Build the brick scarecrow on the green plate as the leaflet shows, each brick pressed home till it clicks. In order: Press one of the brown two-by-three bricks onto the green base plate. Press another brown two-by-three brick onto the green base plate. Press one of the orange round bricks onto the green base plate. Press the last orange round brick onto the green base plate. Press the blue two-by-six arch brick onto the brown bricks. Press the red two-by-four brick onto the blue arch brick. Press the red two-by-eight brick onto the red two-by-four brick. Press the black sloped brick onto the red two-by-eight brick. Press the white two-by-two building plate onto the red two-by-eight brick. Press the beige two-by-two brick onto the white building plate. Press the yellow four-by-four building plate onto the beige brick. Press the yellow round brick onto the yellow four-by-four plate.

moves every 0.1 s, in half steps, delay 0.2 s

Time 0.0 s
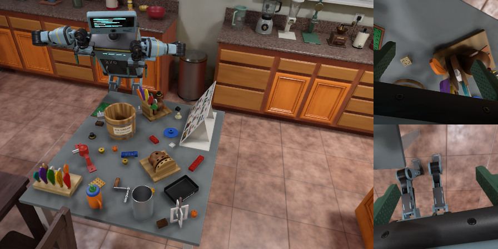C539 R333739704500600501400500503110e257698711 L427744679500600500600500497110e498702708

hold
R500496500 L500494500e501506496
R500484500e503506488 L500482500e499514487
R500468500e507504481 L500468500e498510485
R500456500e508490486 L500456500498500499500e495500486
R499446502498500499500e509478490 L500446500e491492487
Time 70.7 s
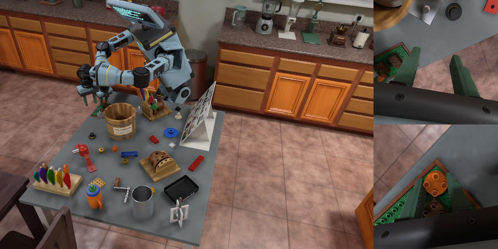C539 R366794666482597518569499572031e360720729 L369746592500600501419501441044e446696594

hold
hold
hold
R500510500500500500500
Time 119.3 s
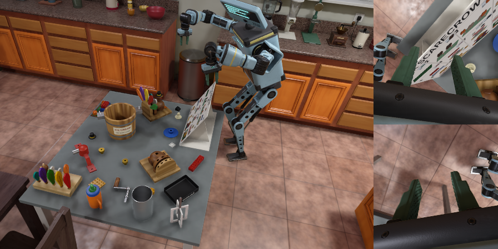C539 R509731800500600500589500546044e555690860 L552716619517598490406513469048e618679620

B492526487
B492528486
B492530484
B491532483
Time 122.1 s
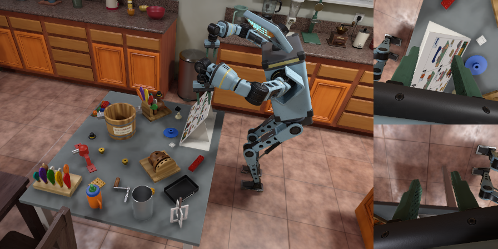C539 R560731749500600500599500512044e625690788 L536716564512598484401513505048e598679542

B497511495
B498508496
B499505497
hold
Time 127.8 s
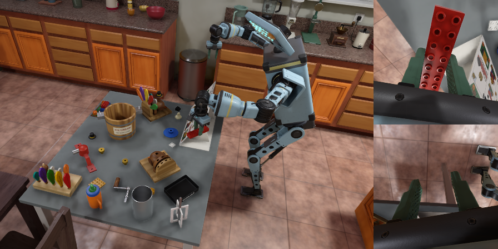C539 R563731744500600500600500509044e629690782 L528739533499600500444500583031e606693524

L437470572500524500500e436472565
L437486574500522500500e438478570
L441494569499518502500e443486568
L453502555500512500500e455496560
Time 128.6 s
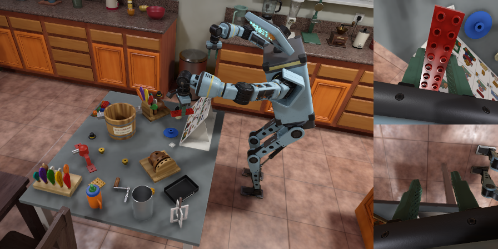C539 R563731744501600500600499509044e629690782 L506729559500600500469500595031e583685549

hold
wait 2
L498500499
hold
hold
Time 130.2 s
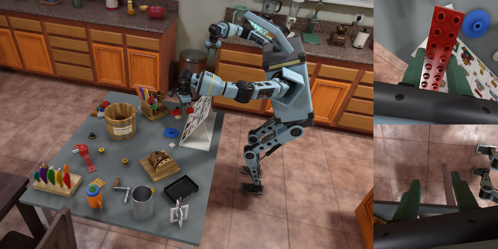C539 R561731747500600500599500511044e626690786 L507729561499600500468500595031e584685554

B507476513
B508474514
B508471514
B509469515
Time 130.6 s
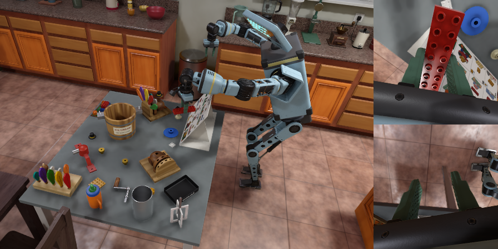C539 R558731753500600500599500514044e621690794 L510729565499600500465500594031e586685560

B509468516
B510466517
B510465517
B511464518
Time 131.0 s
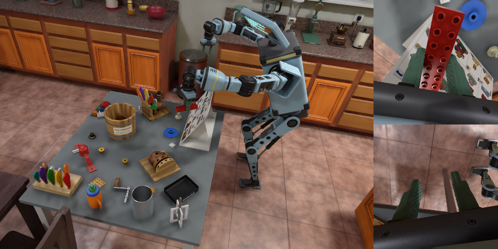C539 R552731761500600500598500519044e614690805 L513729571499600499460500592031e590685570

B511463519
B511462519
B511461519
B512460520
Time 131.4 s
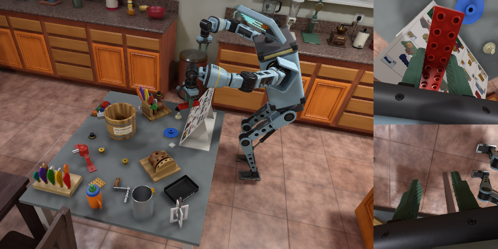C539 R545731770500600500597500524044e604690818 L516729579499600499455500590031e593685582

B512460520
B512461519
B511462519
B511462519
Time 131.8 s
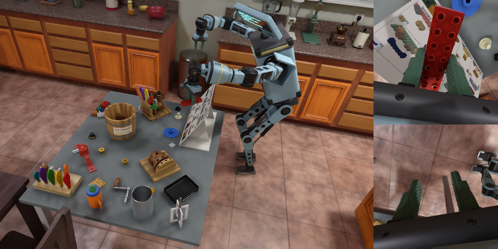C539 R537731780500600500595500530044e593690831 L520729587499600499450500587031e596685595

B511462519
B511463518
B511465518
B510466517
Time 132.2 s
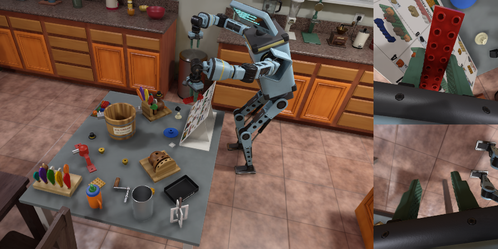C539 R529731789500600500594500535044e582690843 L523729595499600499445500584031e599685607

B509468516
B509469515
B508471515
B508473514
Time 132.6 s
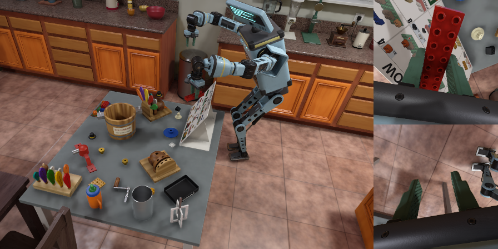C539 R521731797501600500592499540044e571690853 L525729603500600499441500581031e600685619

B507476512
B507478511
B506480510
B505482509
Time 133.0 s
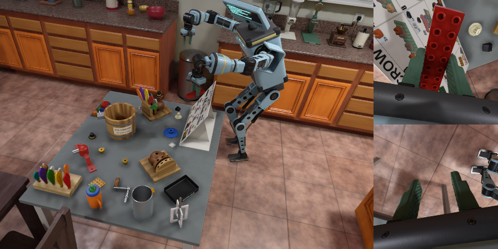C539 R514731802501600500590500544044e562690861 L526729609500600499438500578031e601685628

B504485507
B503488506
B502491504
B502494503
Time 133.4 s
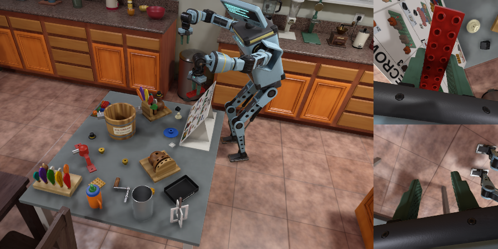C539 R509731806501600500589500546044e556690866 L527729613500600499435500576031e601685634

hold
B501499501
B504498501
L500500500 B510495503
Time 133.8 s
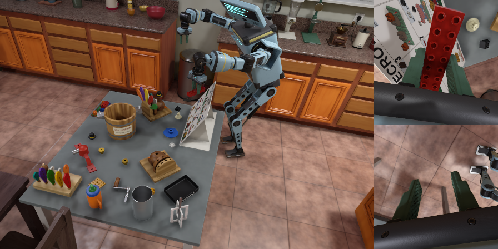C539 R508731807501600500588500547044e553690868 L527729614500600499435500576031e601685636

B516491504
B521488505
B526486506
B530483508
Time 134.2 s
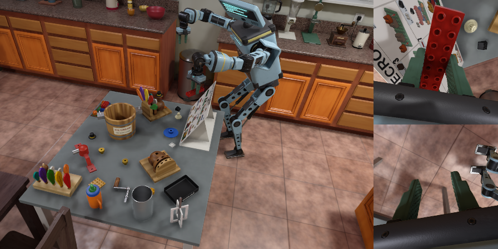C539 R504731807500600500588500548044e549690868 L525729614499600499434500575031e598685637

B535481509
B539479510
B543477511
B547475512
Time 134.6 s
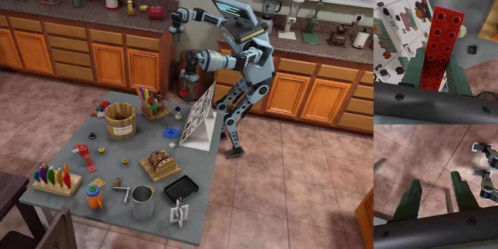C539 R489731808500600500587500550044e532690871 L514729616499600499432500574031e587685640

B551473513
B553471514
B556470514
B559469515
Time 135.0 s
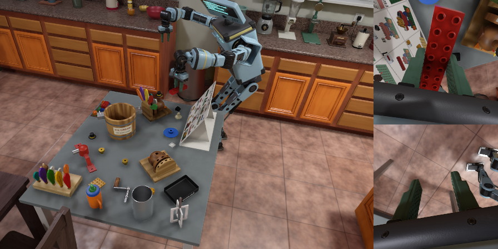C539 R465731810500600500585500553044e507690873 L498729618499600499430500571031e569685645

B561468515
B562467516
B563466516
B564466516
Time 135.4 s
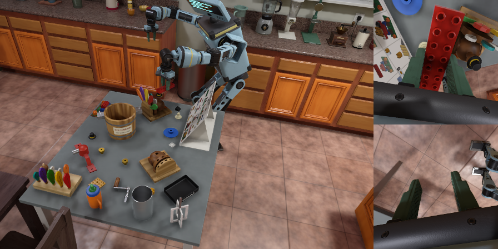C539 R436731810500600500582500557044e474690875 L477729620500600499427500568031e547685650

B565466516
B565466517
B564466516
B563466516
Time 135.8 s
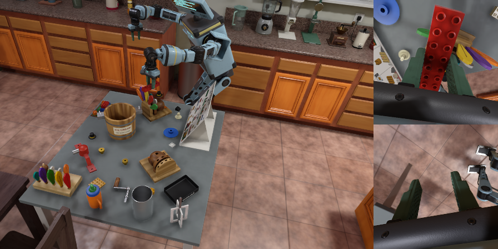C539 R404731809500600500579500561044e439690876 L454729622500600499423500564031e523685655

B561467515
B559469515
B557470515
B555471514
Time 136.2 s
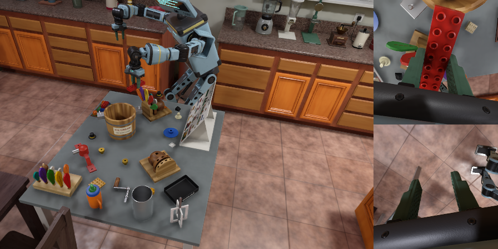C539 R372731806501600500576500565044e404690875 L431729622500600499420500560031e499685658

B552472513
B548474512
B544476511
B540478510
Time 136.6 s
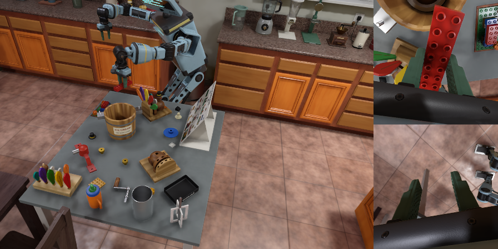C539 R344731802501600500573499568044e373690872 L411729620500600499418500557031e477685660

B536481509
B531483508
B526486507
B522488506
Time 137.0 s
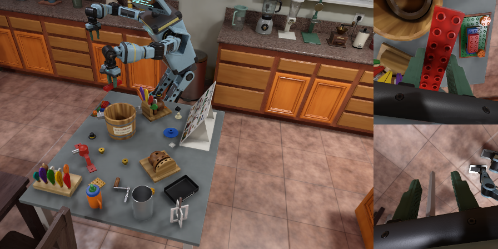C539 R323731799501600500571499570044e351690870 L396729619500600499416500554031e461685661

B517491504
B511494503
B506497502
hold
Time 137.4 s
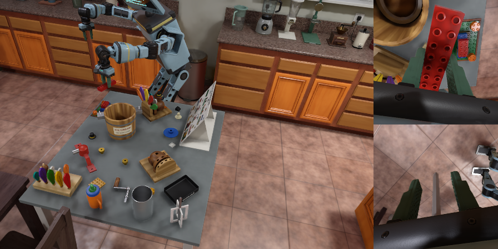C539 R312731796501600500570499571044e338690868 L388729618500600499415500553031e453685661

hold
hold
hold
hold
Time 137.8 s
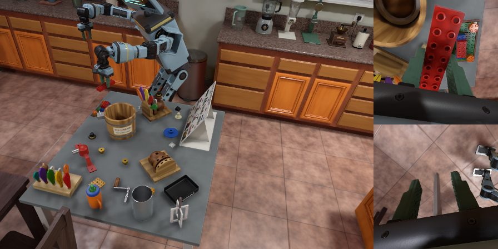C539 R311731796500600500570500572044e336690868 L388729618500600499415500552031e451685661

B501499501
B502497504
B505494509
B508490514
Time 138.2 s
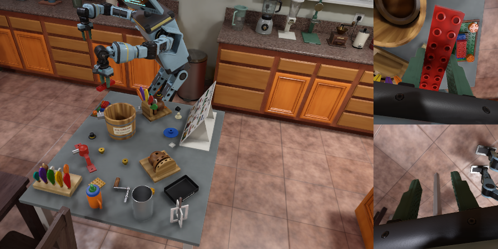C539 R311731796500600500570500572044e336690868 L388729618500600499415500552031e451685661

B511486518
B514483522
B517480527
B520478532
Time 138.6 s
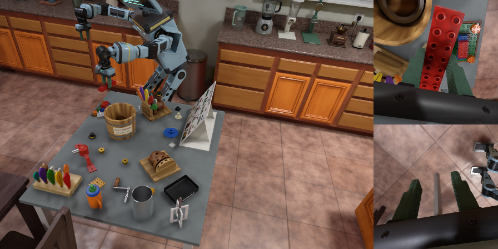C539 R307731792500600500567500574044e329690865 L390729617500600499413500549031e452685663

B522475535
B524472538
B526470542
B527469545
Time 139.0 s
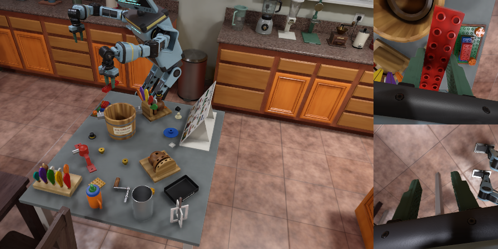C539 R296731782500600500560500580044e312690857 L396729616500600499409500541031e453685667

B529467547
B530465548
B532464550
B532464551
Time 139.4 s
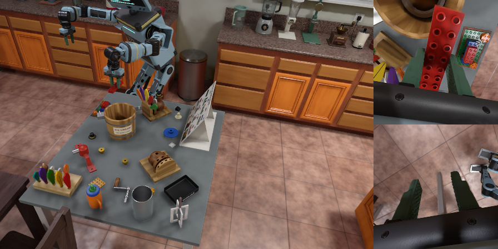C539 R283731767500600500548500588044e289690843 L404729615500600499404500528031e454685674

B533463552
B533463552
B533463552
B532464551
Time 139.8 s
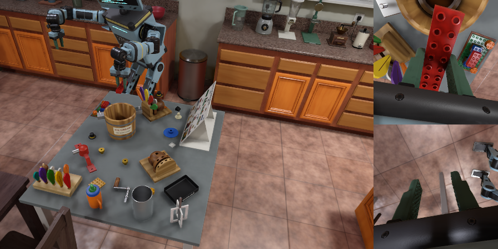C539 R271731747500600500534499594044e264690823 L414729616500600499401500513031e454685682

B531465550
B530466549
B529467547
B527468543
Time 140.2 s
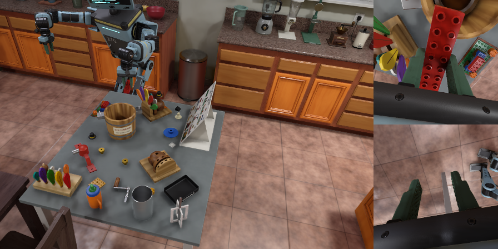C539 R261731725500600500519499598044e243690799 L423729618500600499400500497031e453685689

B525470541
B523473538
B521476534
B519478530
